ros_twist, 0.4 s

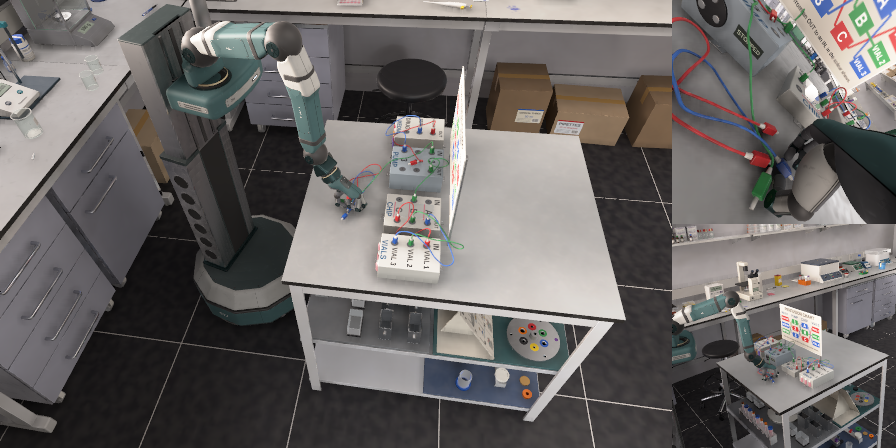R 564 -67 -2, 0 -14 -99, 100 4 0, 14, tips 17 27 106, 17 67 108, 6 44 74. Base. Camera 1007 -1030 1173, -30 58 -76, 91 41 -5

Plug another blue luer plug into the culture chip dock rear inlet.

twist: {linear: {x: 0.000, y: 0.000, z: 0.000}, angular: {x: 0.00, y: 0.00, z: 0.00}}
gripper: {position: 0.007}
thumb: {thumb_x: 0.000, thumb_y: 0.013, thumb_z: -0.001}
index: {index_x: 0.003, index_y: -0.015, index_z: 0.000}
middle: {middle_x: 0.000, middle_y: 0.000, middle_z: 0.000}
cmd_vel: {linear: {x: 0.000, y: 0.000}, angular: {z: 0.000}}
